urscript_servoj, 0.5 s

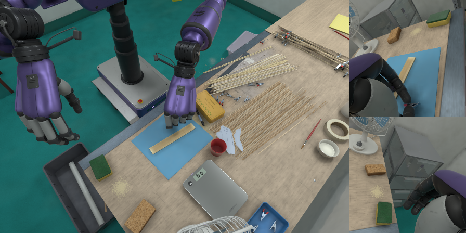R joints 64 74 -39 121 58 -98 74, 692 -608 230, 3 9 -100, 79 -62 -3, 88, tips 26 25 218, 37 139 219, 7 139 219, -22 140 212, -48 143 191. L joints 92 -1 -98 67 77 -45 24, 827 -251 16, -3 -4 -100, -63 78 -2, 0, tips 27 -65 196, 31 -99 198, 11 -79 109, -17 -75 98, -39 -73 89. Torso joints 353. Camera 1225 -600 866, -40 37 -84, 67 74 0
servoj([1.1103, 1.2985, -0.6791, 2.1091, 1.0155, -1.7122, 1.2937]) # right
rq_move(122) # right
set_thumb([0.026, 0.025, 0.218]) # right
set_index([0.037, 0.139, 0.219]) # right
set_middle([0.007, 0.139, 0.219]) # right
set_ring([-0.022, 0.140, 0.212]) # right
set_little([-0.048, 0.143, 0.191]) # right
servoj([1.6049, -0.0249, -1.7061, 1.1610, 1.3406, -0.7781, 0.4177]) # left
rq_move(255) # left
set_thumb([0.027, -0.065, 0.196]) # left
set_index([0.031, -0.099, 0.198]) # left
set_middle([0.011, -0.079, 0.109]) # left
set_ring([-0.017, -0.075, 0.098]) # left
set_little([-0.039, -0.073, 0.089]) # left
set_torso([0.353])

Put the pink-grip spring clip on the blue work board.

servoj([1.1093, 1.2986, -0.6796, 2.1084, 1.0148, -1.7112, 1.2935]) # right
servoj([1.5708, -0.0182, -1.6811, 1.1647, 1.2937, -0.7746, 0.4208]) # left
set_thumb([0.028, -0.071, 0.193]) # left
set_index([0.032, -0.094, 0.196]) # left
set_ring([-0.018, -0.075, 0.097]) # left
set_little([-0.037, -0.072, 0.089]) # left
